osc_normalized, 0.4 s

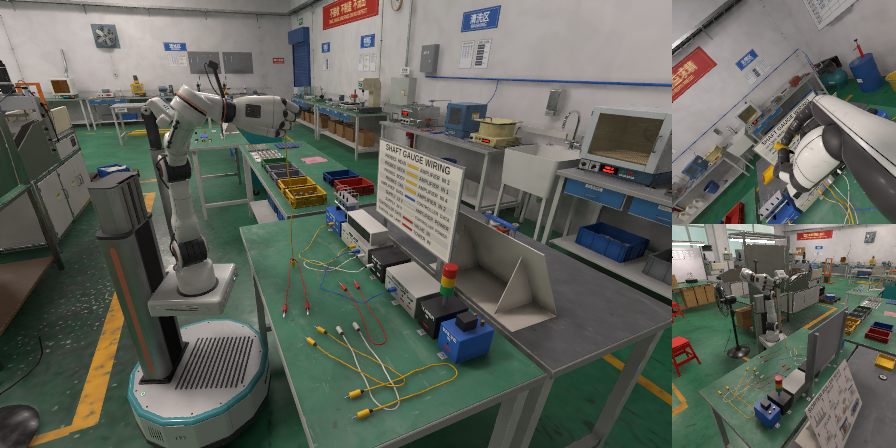R 507 -134 1426, 42 87 -26, 90 -43 3, 0, tips 24 53 154, 26 80 157, 9 64 88, -15 61 79, -31 60 72. Base. Camera 606 -1226 1554, 4 91 -42, 100 -4 0

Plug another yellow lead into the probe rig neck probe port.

[0.000, 0.000, 0.000, 0.000, 0.000, 0.000, 1.00, -0.006, -0.038, 0.019, -0.006, 0.031, 0.019, 0.000, 0.000, 0.000, 0.000, 0.000, 0.000, 0.000, 0.000, 0.000, 0.000, 0.000, 0.000]
